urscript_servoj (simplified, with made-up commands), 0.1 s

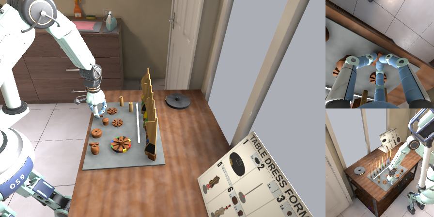R joints -66 37 113 -19 27 -29, 152 420 23, 0 0 -100, -38 93 0, 3, tips 0 -15 146, 5 4 144, -6 4 144. Torso joints 250. Base. Camera 644 -309 717, -16 78 -61, 97 25 7
servoj([-1.1536, 0.6532, 1.9804, -0.3330, 0.4642, -0.5072])
rq_move(249)
set_thumb([0.000, -0.015, 0.146])
set_index([0.005, 0.004, 0.144])
set_middle([-0.006, 0.004, 0.144])
set_torso([0.250])
set_base([0.000, 0.000, 0.0000])

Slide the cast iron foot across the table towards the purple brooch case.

servoj([-1.1784, 0.6507, 1.9912, -0.3355, 0.4612, -0.4782])
rq_move(219)
set_thumb([0.000, 0.013, 0.128])
set_index([-0.013, -0.016, 0.126])
set_middle([0.013, -0.016, 0.125])
set_base([0.000, 0.000, 0.0003])
